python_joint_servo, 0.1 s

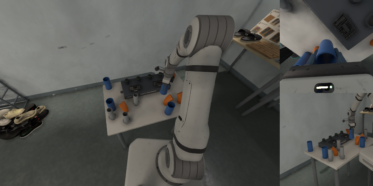R joints 1 32 110 0 39 -70, 561 -6 128, -1 0 -100, 94 -34 -1, 54. Torso joints 448. Base. Camera -1 155 753, 62 4 -79, 6 -100 0
arm.servo_j([0.011, 0.555, 1.919, -0.004, 0.674, -1.230])
arm.gripper.move(0.054)
torso.move(0.448)
base.move(0.000, 0.000, 0.000)

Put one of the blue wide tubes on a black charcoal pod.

arm.servo_j([-0.024, 0.541, 1.816, -0.005, 0.788, -1.541])
arm.gripper.move(0.045)
